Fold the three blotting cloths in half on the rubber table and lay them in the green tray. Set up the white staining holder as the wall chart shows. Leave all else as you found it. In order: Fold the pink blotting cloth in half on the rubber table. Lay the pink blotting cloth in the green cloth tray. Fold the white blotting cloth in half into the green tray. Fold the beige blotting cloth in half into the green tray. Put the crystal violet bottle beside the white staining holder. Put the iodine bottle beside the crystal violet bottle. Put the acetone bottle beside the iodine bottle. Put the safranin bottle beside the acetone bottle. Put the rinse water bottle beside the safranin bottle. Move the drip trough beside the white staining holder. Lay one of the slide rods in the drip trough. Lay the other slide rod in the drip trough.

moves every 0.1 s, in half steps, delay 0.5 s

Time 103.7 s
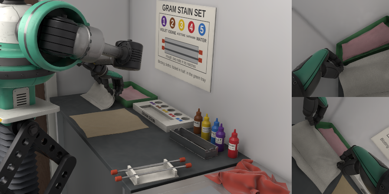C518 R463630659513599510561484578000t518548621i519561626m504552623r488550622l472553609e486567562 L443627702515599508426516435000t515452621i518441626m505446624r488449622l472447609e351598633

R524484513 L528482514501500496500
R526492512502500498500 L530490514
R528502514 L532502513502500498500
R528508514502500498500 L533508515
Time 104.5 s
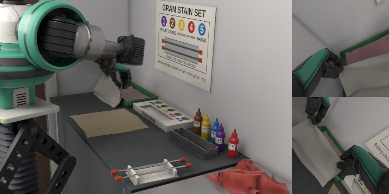C518 R473625664516598512560481578000t518548621i519561626m504552623r488550622l472553609e487563562 L454620708518598509427519435000t515452621i518441626m505446624r488449622l472447609e363595637

R524514511 L526516512504500497500
R522514511504500497500 L524518511501500496500
R524514511504500497500 L524516513501500496500
R524514513503500495500 L524518513503500495500
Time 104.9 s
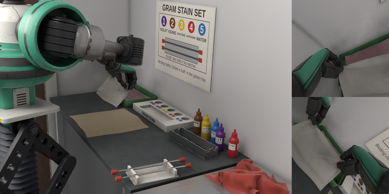C518 R479627666516598512560480577000t518548621i519561626m504552623r488550622l472553609e486563563 L460622711519598509427520435000t515452621i518441626m505446624r488449622l472447609e368594638

R522514511 L522516511
R513508506 L515510504
L504502501
hold
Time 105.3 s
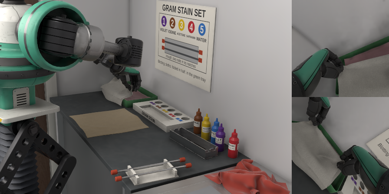C518 R484630669518597515560477577000t518548621i519562626m504552623r488550622l472553609e485565564 L466626714521597510427523435000t515452621i518441626m505446624r488449622l472447609e375591638

hold
L500498500
R500500500
hold
